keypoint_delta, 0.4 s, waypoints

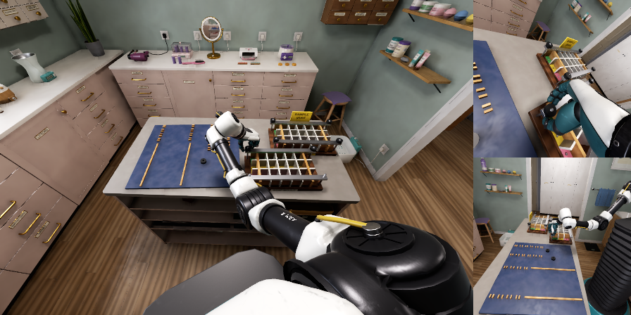R 52 574 577, 2 100 1, 83 -3 56, 34, tips 15 22 124, 23 71 125, 7 71 125, -10 40 66, -21 39 59. Base. Head -26 48. Camera 674, 0 75 67, 100 0 0

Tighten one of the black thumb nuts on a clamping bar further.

R502500498531500486463500522t500504500i500496500m500496500r500500500l500500500 B500500500
